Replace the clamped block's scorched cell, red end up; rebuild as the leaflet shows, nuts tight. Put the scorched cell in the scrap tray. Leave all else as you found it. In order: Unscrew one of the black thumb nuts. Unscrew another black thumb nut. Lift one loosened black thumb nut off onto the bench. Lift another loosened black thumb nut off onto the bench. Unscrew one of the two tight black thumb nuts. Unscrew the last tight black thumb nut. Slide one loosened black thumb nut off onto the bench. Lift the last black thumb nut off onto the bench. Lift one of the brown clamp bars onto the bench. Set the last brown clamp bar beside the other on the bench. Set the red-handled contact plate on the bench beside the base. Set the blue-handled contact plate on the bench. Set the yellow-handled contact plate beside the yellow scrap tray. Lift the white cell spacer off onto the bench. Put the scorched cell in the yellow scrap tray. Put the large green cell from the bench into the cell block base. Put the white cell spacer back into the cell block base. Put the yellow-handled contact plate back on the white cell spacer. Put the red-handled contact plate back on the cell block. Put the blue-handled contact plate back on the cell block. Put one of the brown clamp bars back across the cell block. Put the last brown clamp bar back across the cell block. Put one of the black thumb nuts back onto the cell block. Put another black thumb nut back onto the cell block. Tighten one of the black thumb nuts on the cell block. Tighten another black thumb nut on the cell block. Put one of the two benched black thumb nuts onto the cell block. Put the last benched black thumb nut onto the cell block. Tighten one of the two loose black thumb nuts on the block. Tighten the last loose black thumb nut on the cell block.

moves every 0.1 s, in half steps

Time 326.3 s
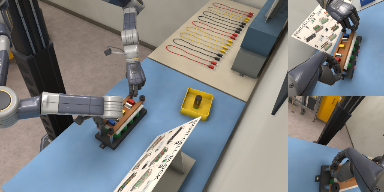C547 R468694391500600500459500591018t515529624i524561625m506563625r490540562l479539556e413624350 L498694437500600501483499599018t516469624i524436625m506437625r490459559l479460553e495644540

R499498502500584500500m500495498l500500498 L499494497497584501500e577400488
R499498502501582498500r500500497l500500498 L496496499497580501500
R499498502501580498500i499494499l500500498e418512491 L496496499498580499500r499499499l500499499
R499498502500584500500t500511497i499494498m500494498r500501497l500501498 L494496500500584500500
R499498502500586500500t500509498i499495499m500495499l500501498 L494498500499588502500
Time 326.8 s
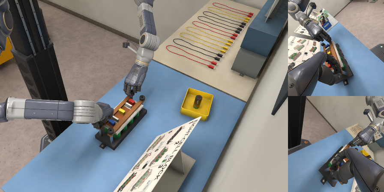C547 R468694391499600500536501593018t515528624i524561625m506562625r491541558l479540553e391628347 L498694437501600501558498582018t516470624i524437625m506437625r490458557l478458552e510627533

R499498502500588500500e427502502 L496498500499590504500r500499499l500500499
R499496502498588499500r499501499l500501499 L495498502499590502500
R499496502500586500500t500511497m500495497r499501499e442524519 L495498502500586500500
R500496500501584498500t501513496i499495498m499494497l500501499e446554535 L495498502502584501500
R498496499501586498500t501515496i499494498r500501499 L495498502502586501500
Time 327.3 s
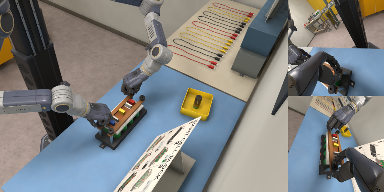C547 R468693391499600500593501538018t514528624i524560625m506562625r490542557l478541551e373634352 L498694436500600500599500513018t516470624i524437625m506437625r490457556l478459551e516626512

R498496499498588499500 L495498502500590500500e510478410
R497498501497592501500t502514496m500493497r500501499e485608591 L496498505501594498500
R496500500498598499500 L496498505503598499500
R495500502498604499500 L496498505503604499500e491476409
R499500502497608501500 L496498505501608498500
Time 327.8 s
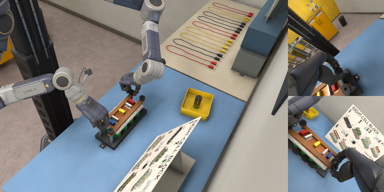C547 R468693391501600500586499449017t514529624i524560625m506562625r490543556l478541551e370660377 L498694436500600499570500429018t516470624i524437625m506438625r490457556l478459551e516620488

R499500504499586502500 L498498506503584499500t499485496i499506498m500504498
R496500505499542502500 L498498506503540499500
hold
L499498504501502498500
Rt504512497i499496498m500494497
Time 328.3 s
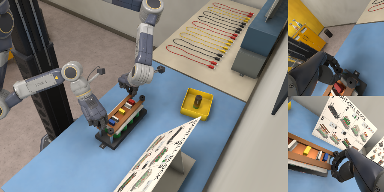C547 R468694391501600500567500426017t513529624i524560625m506563625r490543556l478541551e377668391 L498694436500600500547500412018t516470624i524436625m506438625r490457556l478459551e515618481

Rt504509498i499497499m500495498
R497500503t502505499i499498499m500497499 Lt499493498i499504499m500502499
Rt499500500i500499500m500499500 Lt501500500i500501500m500501500
R497500503500496500500t499498500i500501500m500501500 L498498506500496500500t500501500i500498500m500499500
R497500503500492500500t499497500i500502500m500502500 L500498504500490500500t500502500i500497500m500497500e502498501
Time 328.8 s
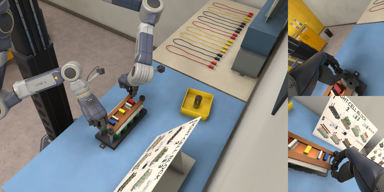C547 R468694391500600500569500427020t513528624i524562626m506564626r490543556l478541551e377668390 L498694437500600500548500412021t516472625i524436626m506437625r490457556l478459551e515618481

R497498503500466500500t500496500i500503500m500503500 L499498504500466500500t500502500i500495500m500495500e505502515
R497498501500426500500t500496500i500508500m500506500r500499502l500499501 L499498502500428500500t500504499i500496500m500494500r500501502l500501501
R496498499499402502500t501498500i500507500r500497503l501498505 L499500502500402500500i500497500r500503503l501503503e510524566
R499496497500398500500m500503500r500498506l500499504 L499500502498398499500r500502506l501502505
R503496499503402499500t502500500i500501500r500499504l500499503 L499498502498402499500r500501504e503522589
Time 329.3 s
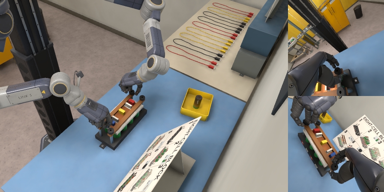C547 R468694391499600499600501495031t514524624i524570625m506570626r490540560l478540555e369652367 L498694437500600500596500471032t516477624i524430626m506431625r490460561l478461555e517622495

R502496501503408499500l500499504 L499498502500408500500t499500500r500500503
R502496501501412498500r500500502l501499504 L499498502500414500500r500500502l500500502e492520585
R502496501501416498500r500500502l501500504e549418444 L499500504498416499500r500500502
R501496503503418499500r500500502 L499500504498418499500r500500502l500500502
R499498504503416499500r500500502 L497498503500418500500r500500502l501500502e477514579
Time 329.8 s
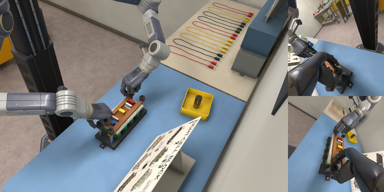C547 R468693391499600499572501570031t515523624i524570626m506570626r490540564l479539559e378628348 L498694437501600500587499550032t515477624i524430626m506431625r490460564l478461558e514627519

R497500501501414498500r500500502 L497498501500414500500r500500502e476504574
R497500501501412498500r500500502 L497498501498412499500r500500502l501500502
R497500501500412500500 L497498501498412499500l500500501
R499500502500416500500 L497498501500416500500e476506547
R500498500500420500500 L500498500500420500500e463536535
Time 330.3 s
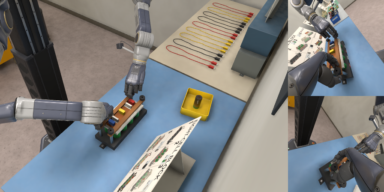C547 R468694391500600500498500600031t515523624i524570626m506570626r490540566l479539560e397627348 L498693437500600501523499597032t515477624i524430626m506431625r490460566l479461560e507628537

R498498499500418500500 L500498500500420500500
R498500499500416500500e590480517 L499498502498416499500e433584513
R497500501500412500500 L500500504500410500500
R497500501498404499500e591476530 L498502506501402498500
R499500502498398499500 L496502505501396498500
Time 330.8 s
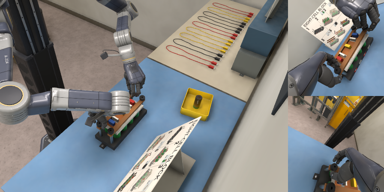C547 R468694391501600500423501564031t515523624i524570626m506570626r490540566l479539560e420622352 L498693437500600499442500582032t515477624i524430626m506431625r490460566l479461560e487652538

R498500499499394502500e580472538 L497500501501392498500
R498500499499400502500 L498502499503398499500
R498500499500438500500 L497504501504436500500
L494506504504478500500
hold
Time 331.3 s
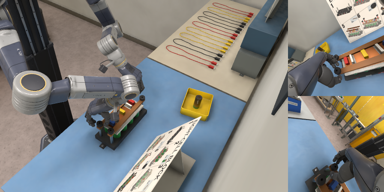C547 R467694391500600500401500511031t515523624i524570626m506570626r490540566l479539560e433617359 L498693437500600500406500535032t515477624i524430626m506431625r490460566l479461560e469669521

hold
hold
hold
Rt500504501i500494500m500494500 Lt500496500i500506500m500504500
L500500500
Rt500505500i500494500m500494500 Li500506500m500504501
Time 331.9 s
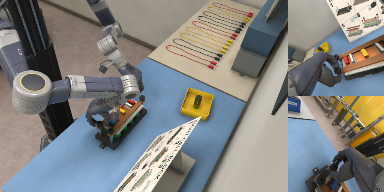C547 R468694391500600500401500512025t515526625i524565626m506566626r490540566l479539560e433617359 L498694437500600500406500535025t515474624i524434626m506433625r490460566l479461560e470669521

R499498502t500506500i500494500m500494500 L497500501500502500500t500497500i500506499m500504500
Rt500506500i500494500m500494500 Lt500497500i500506500m500505500
R499498502498502499500t500502499i499498499m500498499 Li500501500m500506500
Rt500507497i498496498m500497497r500500499l500500499 L497500503500502500500t500501500m500503500
R500500500501510498500t501513495i498493497m500494496r500500497l500500497 L497500503500510500500t501495499i499505498m500502498r500500499
